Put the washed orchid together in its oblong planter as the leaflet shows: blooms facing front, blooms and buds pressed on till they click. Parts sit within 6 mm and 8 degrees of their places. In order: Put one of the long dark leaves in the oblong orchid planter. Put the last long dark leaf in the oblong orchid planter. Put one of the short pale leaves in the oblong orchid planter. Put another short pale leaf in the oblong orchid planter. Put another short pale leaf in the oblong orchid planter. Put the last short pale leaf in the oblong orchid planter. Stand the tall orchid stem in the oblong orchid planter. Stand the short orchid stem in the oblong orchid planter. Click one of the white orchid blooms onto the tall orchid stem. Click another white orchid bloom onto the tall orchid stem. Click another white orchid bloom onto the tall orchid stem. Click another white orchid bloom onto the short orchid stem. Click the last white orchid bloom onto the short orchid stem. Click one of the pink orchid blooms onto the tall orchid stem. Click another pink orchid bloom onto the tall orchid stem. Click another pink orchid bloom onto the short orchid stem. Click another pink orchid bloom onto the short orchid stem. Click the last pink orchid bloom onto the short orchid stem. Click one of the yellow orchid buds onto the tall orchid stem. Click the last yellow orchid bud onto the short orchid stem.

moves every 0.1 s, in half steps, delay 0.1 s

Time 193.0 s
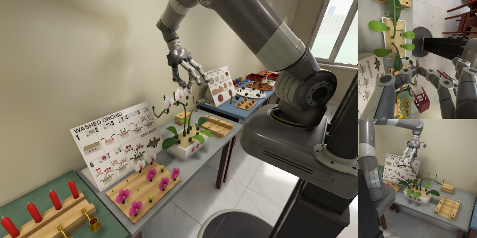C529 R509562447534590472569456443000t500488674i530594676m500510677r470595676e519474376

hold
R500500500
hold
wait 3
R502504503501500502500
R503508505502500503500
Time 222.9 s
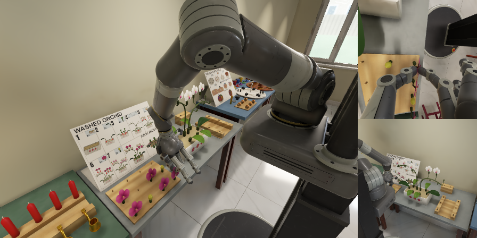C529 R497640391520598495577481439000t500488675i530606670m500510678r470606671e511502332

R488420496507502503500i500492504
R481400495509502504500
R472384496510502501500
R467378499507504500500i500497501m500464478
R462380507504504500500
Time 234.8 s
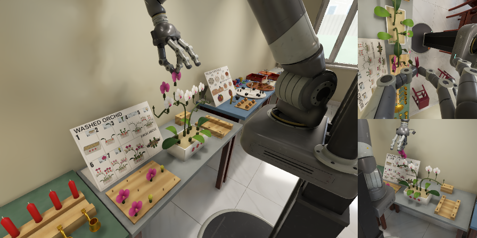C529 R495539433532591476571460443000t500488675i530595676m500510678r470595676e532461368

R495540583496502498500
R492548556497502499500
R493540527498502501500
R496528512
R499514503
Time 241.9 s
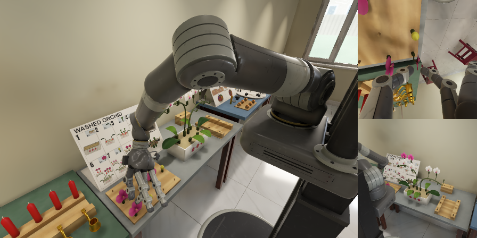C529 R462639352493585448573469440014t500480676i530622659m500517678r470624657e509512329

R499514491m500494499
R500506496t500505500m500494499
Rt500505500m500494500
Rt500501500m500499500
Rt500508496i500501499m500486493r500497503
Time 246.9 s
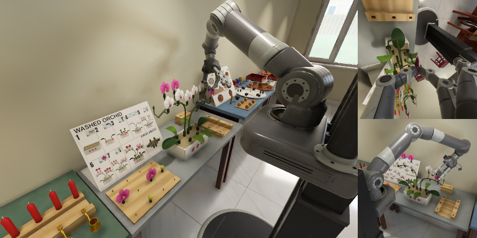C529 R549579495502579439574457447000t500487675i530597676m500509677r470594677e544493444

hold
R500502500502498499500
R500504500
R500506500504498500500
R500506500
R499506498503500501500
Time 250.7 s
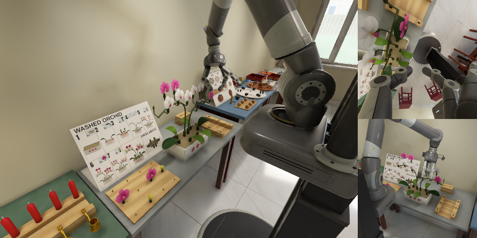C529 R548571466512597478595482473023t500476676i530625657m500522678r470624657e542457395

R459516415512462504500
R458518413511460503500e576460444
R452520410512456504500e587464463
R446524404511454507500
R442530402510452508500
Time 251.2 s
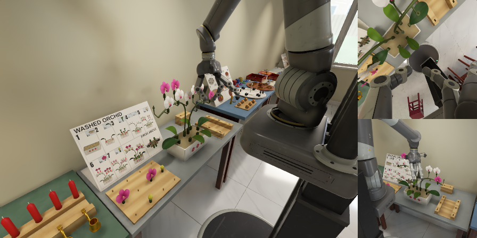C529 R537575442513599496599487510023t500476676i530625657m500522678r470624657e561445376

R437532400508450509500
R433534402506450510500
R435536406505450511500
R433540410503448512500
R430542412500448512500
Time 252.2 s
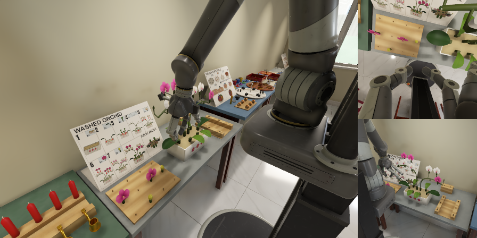C529 R498598392491599506546498589023t500476676i530624657m500522678r470624657e555448363

R410556445488442503500
R408556449486440499500
R404558451486438497500
R402560455487436494500
R403562456487434494500
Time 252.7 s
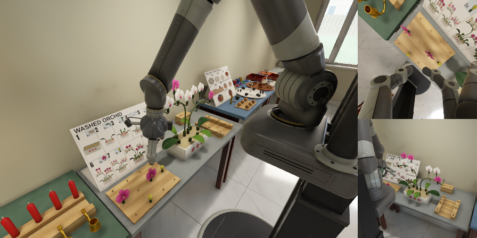C529 R473613376493599491490508599023t500476676i530624657m500522678r470624657e531462369

R409562462488434491500
R419560467491436489500
R432552473494444490500
R447542479496456493500
R464530487497468495500
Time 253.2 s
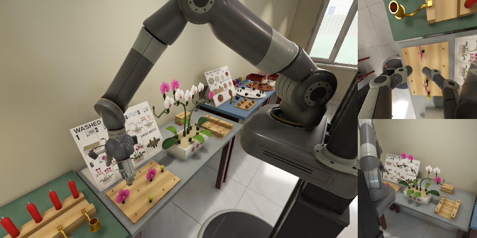C529 R450629365512598484436520574023t500476676i530624657m500522678r470624657e508488373

R478518490498480497500
R488508496500490500500
R497502499
hold
hold
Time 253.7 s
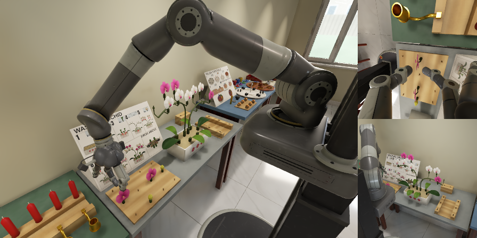C529 R445634362518597486424523561023t500476676i530624657m500522678r470624657e503498372

hold
R500502500m500499500
R500510500t500504500m500495500
R500518500498502501500
R502524499t500504500m500495500
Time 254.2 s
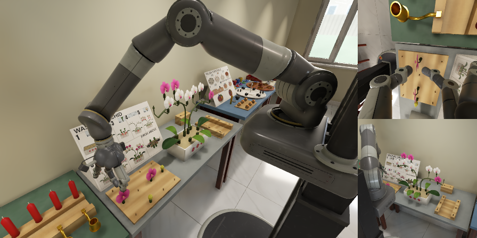C529 R445636362517597486425523562020t500477676i530624657m500520678r470624657e503498372

R504526500t500504500m500495500
R503522498t500504500m500495500
R503516498t500504500m500495500
Rt500504500m500495500
Rt500504500m500495500
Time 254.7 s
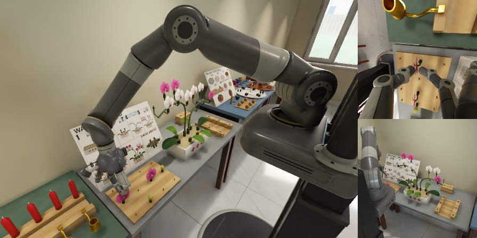C529 R445641362517597485425523562007t500483675i530624657m500513678r470624657e502502372

Rt500504500m500495500
R500500500t500504500m500496500
Rt500503499m500493497r500500501
Rt500512494i500497503m500480489r500497503
Rt500520490i500493506m500468481r500493506
Rt500522488i500491507m500466479r500493506
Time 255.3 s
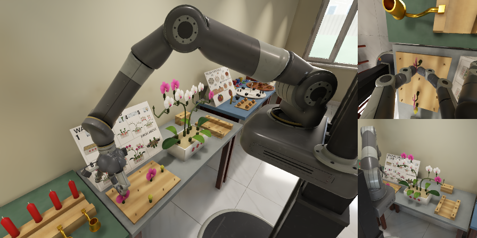C529 R445641362517597485425523562000t500486676i530624658m500508678r470624657e502502373

R500498500t500522488i500492506m500466479r500492506
R500484500t500522489i500492506r500492506
R503470501i500492505r500492506
R512462504i500492505r500492505
R524460509i500492505r500492505
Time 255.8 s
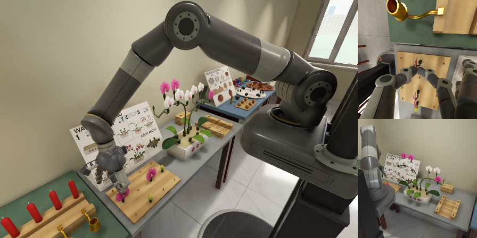C529 R445638362517597485425523562000t500487675i530611668m500508677r470612667e503499372

R544448515501500502500i500492505r500492505
R566434520i500492505r500492505
R584426526499500503500r500492504
R590426529
R593428532500498500500
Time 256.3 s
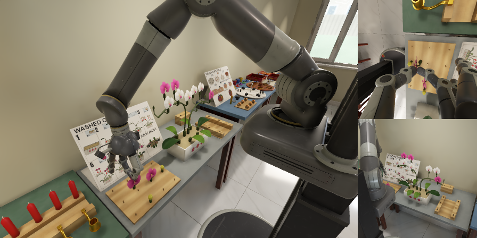C529 R460622367514598485424520562000t500487675i530600675m500508677r470600674e514479375

R593430532500498500500i500500499r500497501
R595432533500500500500
R596434538500500500500i500499500
R595434540500498500500i500496501
R595434540500498500500
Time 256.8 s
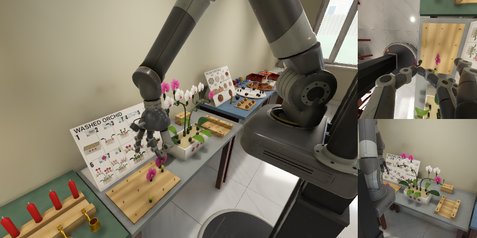C529 R486603376511598485424518562000t500487675i530598675m500508677r470595676e538457379

R593436544501498502500
R590436548
R587436554503500501500
R583436559503498501500
R580434566501498502500
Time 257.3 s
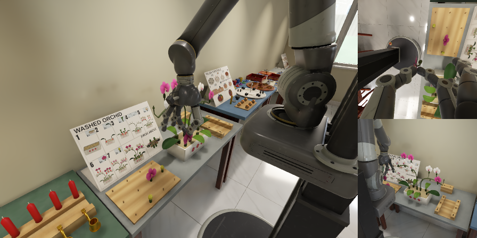C529 R511585389507599487422514561000t500487675i530594676m500508677r470595676e569443379

R576436571504498502500
R570440579504498502500
R562444586504500502500
R554450596505500504500
R548456605507500503500
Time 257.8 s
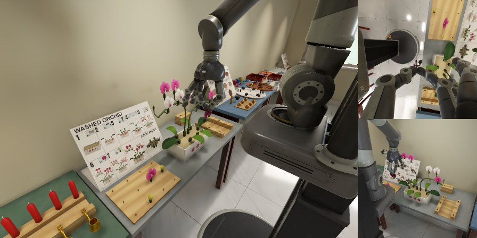C529 R531568409502599489421508561000t500487675i530594676m500508677r470595676e595440373

R536466612505502501500
R524474616504502500500
R516488622
R508498624502502496500
R501510624501502495500
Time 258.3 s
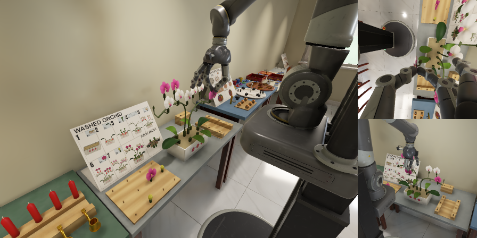C529 R540560439499600492421504562000t500487675i530594676m500508677r470595676e591440377

R497520621500502493500
R494530614499502491500e404532580
R495538604498502489500
R495540583496500490500
R497540560498500492500
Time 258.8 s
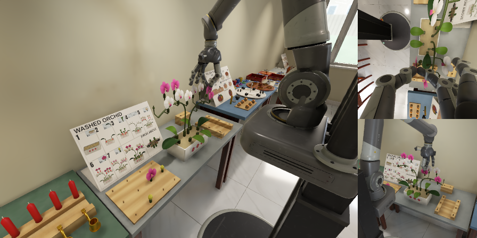C529 R539566471506599489423512563000t500487675i530594676m500508677r470595676e566447399

R499532536
R499522514502500499500
R499510503
hold
hold
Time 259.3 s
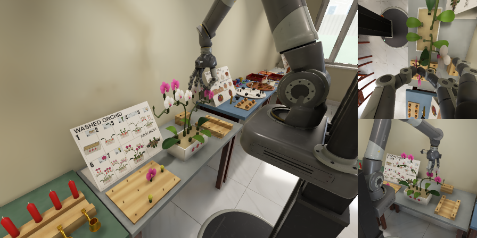C529 R539574480510599487424516563000t500487675i530594676m500508677r470595676e558454408

R500500500
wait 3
R498502501
R495504503499500498500
R493508504498500497500
R494508501
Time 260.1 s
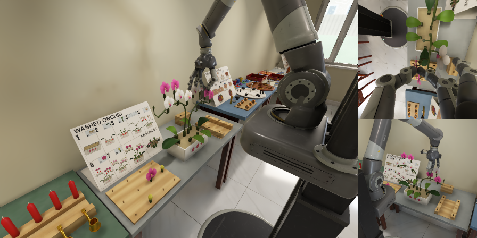C529 R539574480510599488424516563000t500487675i530594676m500508677r470595676e557454408

R497508502
R501508502
R504510502
R501510502
R500510500
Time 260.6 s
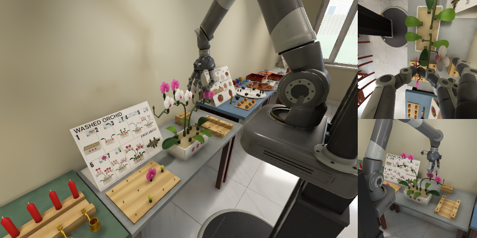C529 R538577481511598487424517562000t500487675i530594676m500508677r470595676e556456410

R500508500
R502508499
R502510499
R502510499
R500512500
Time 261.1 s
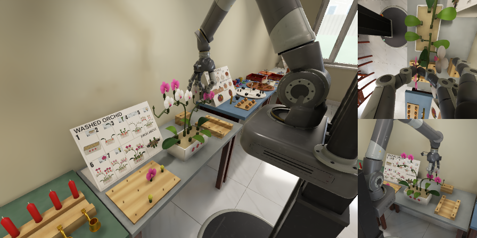C529 R538579481511598487424517562000t500487675i530594676m500508677r470595676e555456411

R500516500
R499516498
hold
hold
R501508497t500511495m500482491
R501502497t500499500m500499500
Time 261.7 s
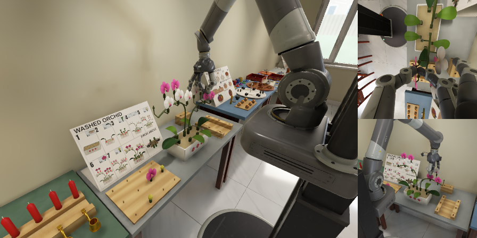C529 R538579481512599487424517562000t500487674i530594676m500508677r470595676e555457411

R499500498t500498500m500501500
R500496500t500497500m500502500
R498484501t500497500m500503500
R498470504t500492500i500509496m500510499r500508496
R498460497502500499500t500492501i500519490m500513500r500517491
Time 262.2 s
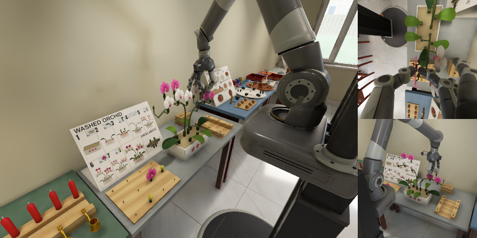C529 R538577481511599487424517562005t500484675i530594676m500512678r470595676e555456410

R500460484503500501500i500518490m500510500r500517490
R502460454505498504500t500496501i500516489m500505501r500516489
R509458427509496506500i500513491r500514490
R512458408510496508500i500510493
R512460401509494506500i500506495r500507495
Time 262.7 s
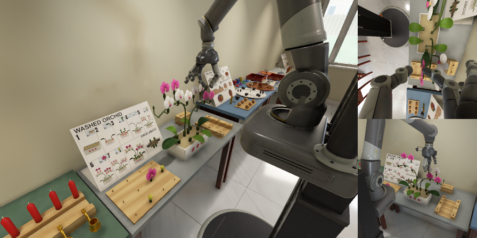C529 R539565469508599493422510562023t500476676i530620661m500523678r470620661e565448398

R512470394507494503500t500499500i500502498
R512478385505494501500i500502498
R506492379504494500500i500503497r500502498
R500510378502494496500i500505496
R486530385501494490500
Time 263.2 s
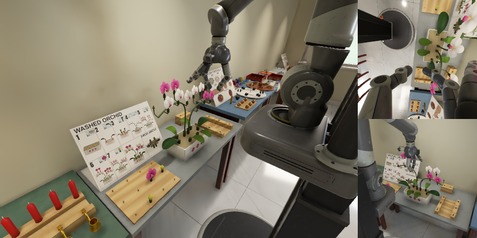C529 R541560438505600501418503558024t500475676i530621660m500523678r470623659e593440376

R471546391499496487500r500503497
R458560401498498485500i500501499
R448570412499500487500
R439578423500500488500
R432582431501500490500
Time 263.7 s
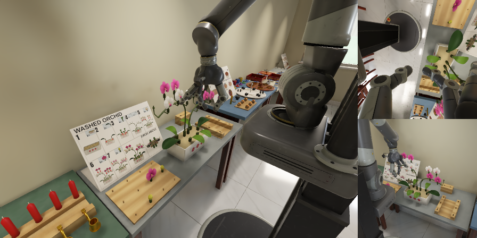C529 R532575410517598503418513556024t500475676i530625657m500523678r470622659e588440375

R426584440502500492500
R422584449503500493500
R417582457501500495500e369548500
R412582463502500496500
R407580470504502495500
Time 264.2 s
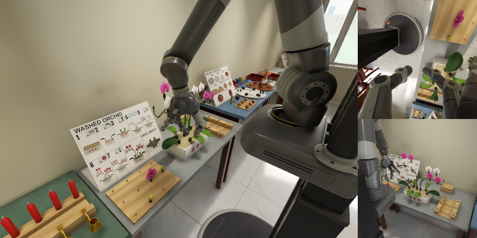C529 R511598396526596506420519556024t500475676i530625657m500523678r470622659e552449379

R402578478504502495500
R401578483504500495500
R400578486505500497500
R402576490505502497500
R405574495504502495500
